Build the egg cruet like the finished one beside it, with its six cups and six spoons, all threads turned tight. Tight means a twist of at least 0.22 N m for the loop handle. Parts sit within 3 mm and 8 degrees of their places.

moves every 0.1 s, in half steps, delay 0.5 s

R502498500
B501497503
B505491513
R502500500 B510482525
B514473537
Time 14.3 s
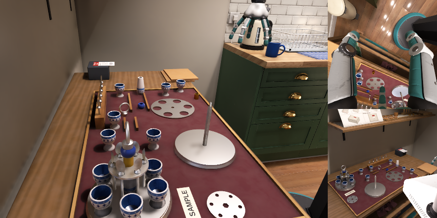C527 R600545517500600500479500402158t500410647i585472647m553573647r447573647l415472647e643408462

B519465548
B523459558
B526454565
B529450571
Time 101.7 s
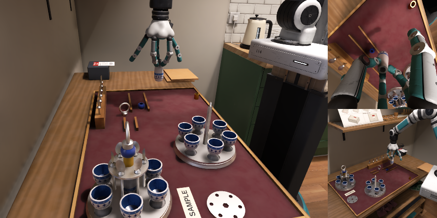C527 R500558455499600500523500403022t500482647i590471645m512516647r489516647l403468642e585438472

R561448393
R563452391
R562472397
R558502407
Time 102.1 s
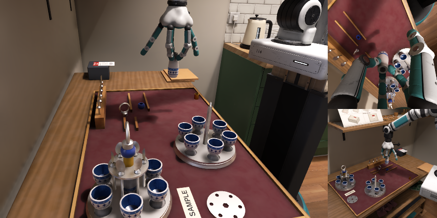C527 R512545432499600500523500403022t500482647i589471645m512516647r489516647l403468642e596434468

R544534429
R527562459
R512566484
R504550498
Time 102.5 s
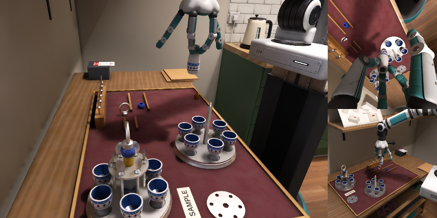C527 R526535408499600500523500403022t500482647i589471645m512516647r489516647l403468642e602433463

R502526504
hold
hold
R500498502
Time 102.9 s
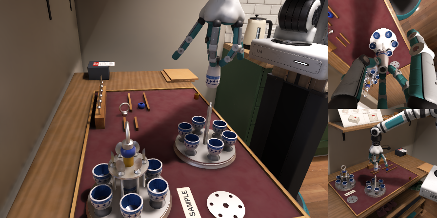C527 R534545394500600500523500403022t500482647i589471645m512516647r489516647l403468642e600436456

hold
R500504502
R500514504
R500528504
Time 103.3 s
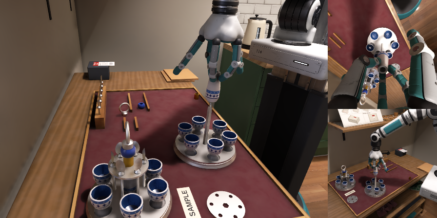C527 R535550394500600500523500403022t500482647i589471645m512516647r489515647l403468642e599436455

R500536502
R500548502
R502566502
R502578504
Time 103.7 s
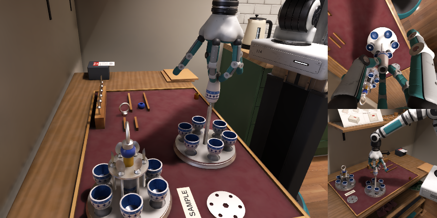C527 R535551394500600500523500403022t500482647i589471645m512516647r489515647l403468642e599436455

R502582504
R502578504
R502572502
R502558502
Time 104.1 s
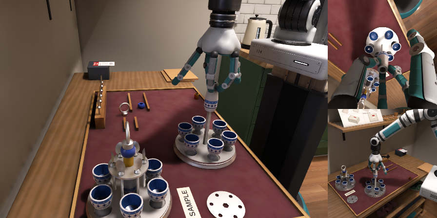C527 R534561394500600500523500403022t500482647i589471645m512516647r489515647l403468642e594440450

R500538502
R500518502
R502506504
hold
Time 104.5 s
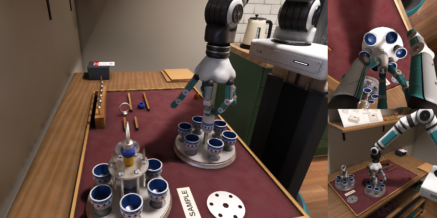C527 R534579394500600500523500403022t500482647i589471645m512516647r489515647l403468642e587447444

hold
hold
R500500502t500505498m497497498r503496498l499500499
Rt500499500m500499500r500500501l499500500
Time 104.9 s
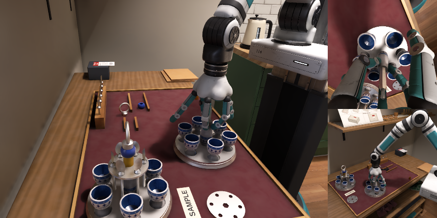C527 R534587394500600500523500403022t500482647i589471645m512516647r489515647l403468642e585449442

Rm500501500r499500500l499500500
Rm500501500r499500500
Rt500499500m500501500r500501500
R500498502t500501500i502499499m500499500r500500499l499499499
R502480502t500497499m502502499r498503499
R500458502500498500500t500493499i509497495m504506499r496506499l493498495
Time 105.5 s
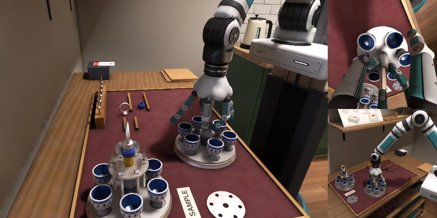C527 R534587394500600500523500403025t500480647i589471645m513517647r488516648l403469642e585449442

R496432498500486500500t500490500i513496492m506509500r495507500l489497492
R488418488500472500500t500489500i513496492m506509500r494508500l490497493
R481436468500464500500t500490500i512496491m506509500r494509500l488496490
R475468445500460500500t500490500i510497492m506509500r493509500
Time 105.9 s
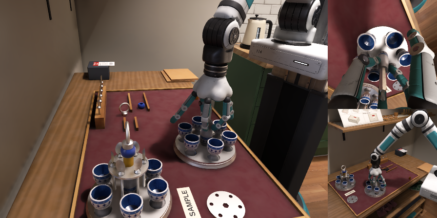C527 R534586394500600500523500403026t500479647i590471645m513517647r488517647l405469643e585449442

R484498418500450500500t500490500i508497494m507510500r493509500l493498494
R498514398500438500500t500489500i505498496m507510500r493509500l493498494
R515518392500430500500t500489500m507510500r493510500
R527518393500428500500t500489500m507509500r493510500l497499497
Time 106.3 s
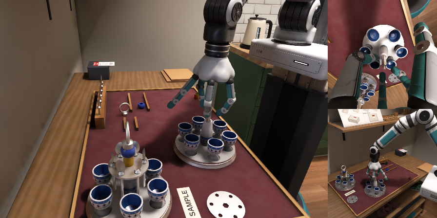C527 R532571390500600500540500408050t500467647i604466636m520527646r481526647l395466636e589445445

R532526397498430500500t500490500m506508500r494509500
R532538401498432500500t500494500m503504500
R524560415498436500500r498503500l498499498
R516578428498440500500
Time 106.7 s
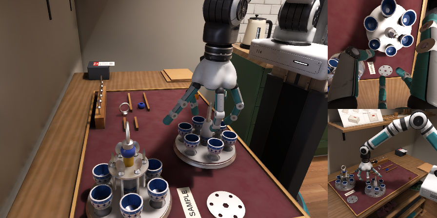C527 R531573369500600501576500435078t500453647i613463629m528539646r473537647l388464630e586454434

R507584454498452500500
R503578476496464500500l500500499
R498558494496482500500
R500536502
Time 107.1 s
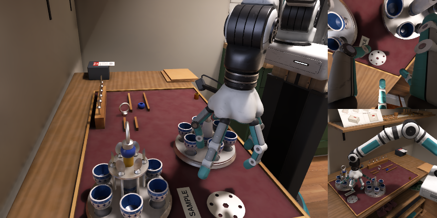C527 R538582347500600501598500482096t500444647i613463629m533545646r467545647l389464631e586468420

R500516504498500502500
Rl500500501
R500498502500500500500
Rl500500501
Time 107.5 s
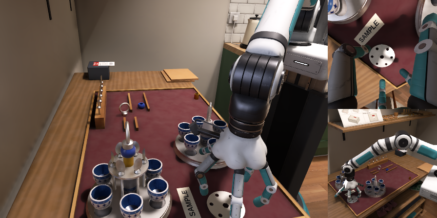C527 R539599339501600500600499509096t500444647i613463629m533545646r467546647l388464630e584482413

hold
hold
Rl499500499
R500496504
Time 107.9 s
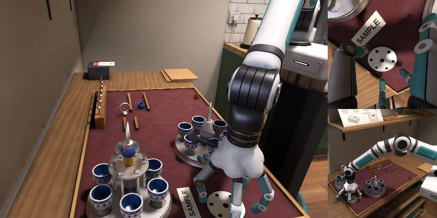C527 R538602339500600500600500510096t500444647i613463629m533545646r467546647l387463629e584483412

hold
Rl498499498
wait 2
R502508504
R502518504
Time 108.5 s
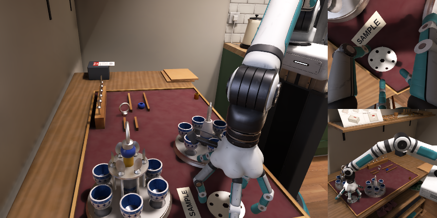C527 R538602339500600500600500510096t500444647i613463629m533545646r467546647l389464631e584483413

R500524502
R500520502
R502512504
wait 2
Rt500502500m499499500r501499500
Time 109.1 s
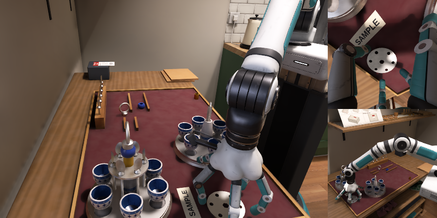C527 R538604340500600500600500510096t500444647i613463629m533545646r467546647l387463629e583486412

Rt500505500m497496500r503496500
Rt500508500m495493500r505493500
Rt500510500m494491500r507491500
Rt500511500m493491500r507490500
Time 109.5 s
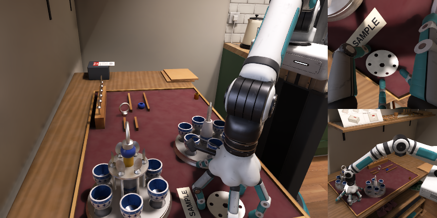C527 R538607340500600500600500510096t500444647i613463629m533545646r467545647l387463629e583487412

Rm493491500r507490500
Rt500501500m500499500r500499500
Rt500506498i499500501m497496499r503496498l501501501
Rt500509498i496501503m496495499r504494498l504501504
Rt500510498i494502506m496494499l506502506
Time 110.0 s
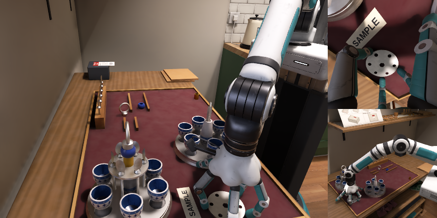C527 R538607340500600500600500510076t500454647i613463629m527537646r473538647l387463629e583487412

Ri494502505m495494498r505494498l507502506
Rt500507498i494502505m495493498r505493498l507502505
Ri494502505l505502504
R500498504i494502505l504501503
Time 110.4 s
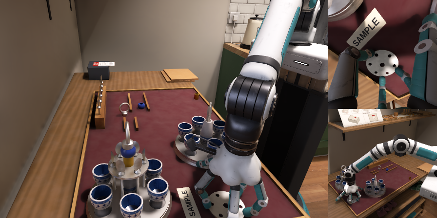C527 R538606340500600500600500510067t500460646i611464631m525534646r475534646l389464631e583486412

R500478506500498500500i494502504l505502503
R502448514500496500500i498501502l502501501
R507416540498492500500t500508498i499501500l501500501
R510398568500488500500i498501501l504501502
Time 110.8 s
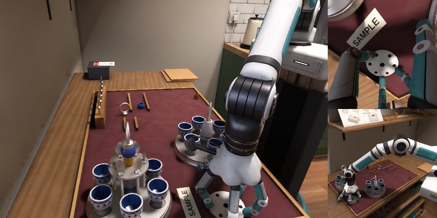C527 R538606340500600500600500510067t500460646i604466637m525534646r475534646l398467638e583486412

R510396590500486500500
R510406600500482500500i495502503l502501501
R503414608502482500500l503501501
R499416610502482498500
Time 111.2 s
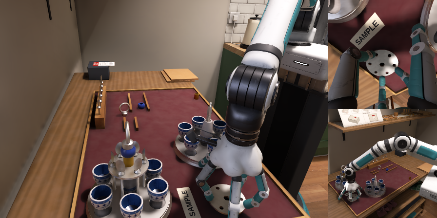C527 R539597343500600500599500513067t500460646i599468641m525534646r475534646l401468640e585477416

R493418610502482498500i497501501l504501502
R487420610502482500500l504501502
R482430598502486500500
R478448582502490498500i497501501
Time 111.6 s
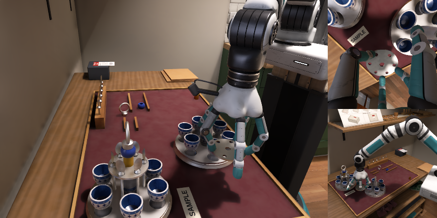C527 R540576364500600499597501525067t500460646i594470643m525534646r475534646l405469643e590454431

R483490552502492498500
R489528526
R496540510500498500500
R498532506
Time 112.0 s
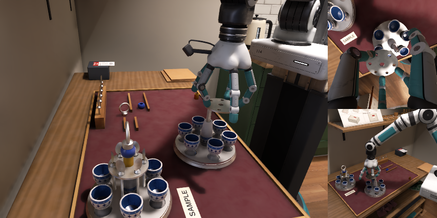C527 R537560387500600500593500537067t500460646i591471644m525534646r475534646l410471645e596440449

R500514504
R502502504
hold
hold
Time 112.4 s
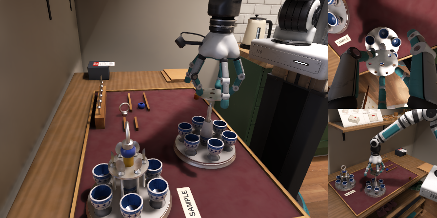C527 R535563394501600500591499541067t500460646i589471645m525534646r475534646l411471645e594440451

R502510502500500502500
R502522502
R502530502
R500536502
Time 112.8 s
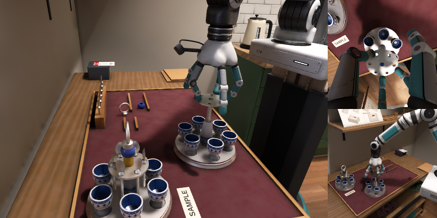C527 R534565394501600500591499541067t500460646i589471645m525534646r475534646l411471645e593440450

R500546504
R500550504
R502540504
R502524504
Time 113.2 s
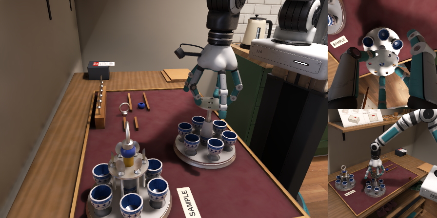C527 R535569394500600500591500541067t500460646i589471645m525534646r475534646l411471645e592442448

R502510502
hold
hold
R500498504t500506498i502499499m497495499r504495499l498500499
